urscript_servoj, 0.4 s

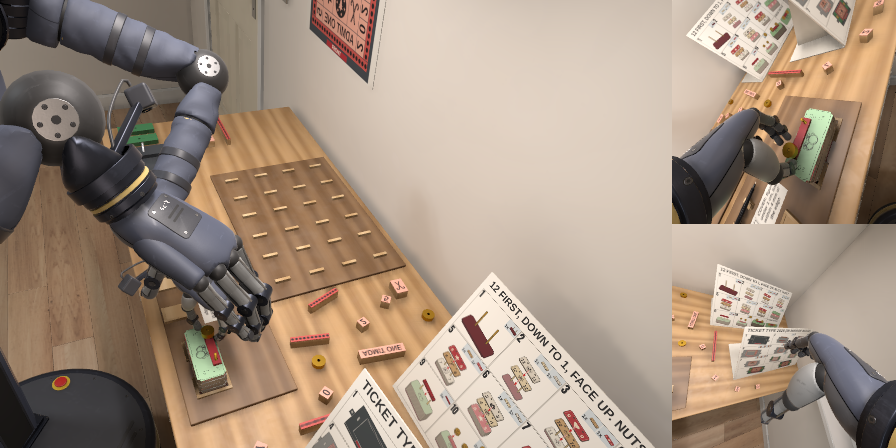R joints 72 44 -49 108 54 -98 47, 572 -212 467, 0 0 -100, 100 0 0, 96, tips 15 -12 123, 21 106 124, 4 106 125, -13 107 122, -28 104 102. L joints 68 21 -121 101 16 -65 111, 455 47 76, 0 -1 -100, -100 8 0, 31, tips 15 -24 124, 24 -69 125, 6 -69 125, -10 -40 64, -22 -40 58. Torso joints 850. Base. Camera 730 -554 882, -8 77 -64, 98 18 10
servoj([1.2500, 0.7739, -0.8485, 1.8889, 0.9508, -1.7023, 0.8249]) # right
rq_move(0) # right
set_thumb([0.015, -0.012, 0.123]) # right
set_index([0.021, 0.106, 0.124]) # right
set_middle([0.004, 0.106, 0.125]) # right
set_ring([-0.013, 0.107, 0.122]) # right
set_little([-0.028, 0.104, 0.102]) # right
servoj([1.1855, 0.3704, -2.1188, 1.7565, 0.2824, -1.1377, 1.9324]) # left
rq_move(174) # left
set_thumb([0.015, -0.024, 0.124]) # left
set_index([0.024, -0.069, 0.125]) # left
set_middle([0.006, -0.069, 0.125]) # left
set_ring([-0.010, -0.040, 0.064]) # left
set_little([-0.022, -0.040, 0.058]) # left
set_torso([0.850])
set_base([0.000, 0.000, 0.0000])

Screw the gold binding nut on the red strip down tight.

servoj([1.2511, 0.7725, -0.8493, 1.8894, 0.9501, -1.7039, 0.8261]) # right
servoj([0.9930, 0.1828, -1.8381, 1.5269, 0.5249, -1.6924, 2.3939]) # left
rq_move(173) # left
set_middle([0.006, -0.070, 0.125]) # left
set_ring([-0.010, -0.040, 0.066]) # left
set_little([-0.021, -0.040, 0.059]) # left
set_base([0.000, 0.000, -0.0001])
